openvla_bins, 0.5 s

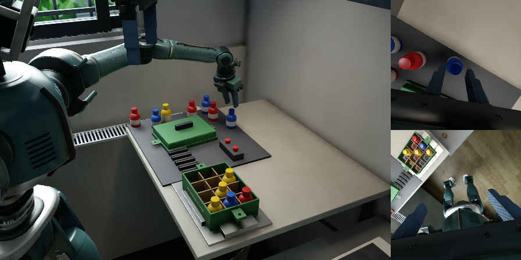R -93 -148 641, 1 87 49, -13 49 -86, 110. L 144 -110 1437, 21 75 63, 66 37 -65, 36. Base. Camera 1597, -1 -87 -49

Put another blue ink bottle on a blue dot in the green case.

128 128 128 128 128 128 255 129 136 133 128 128 128 83 128 128 128
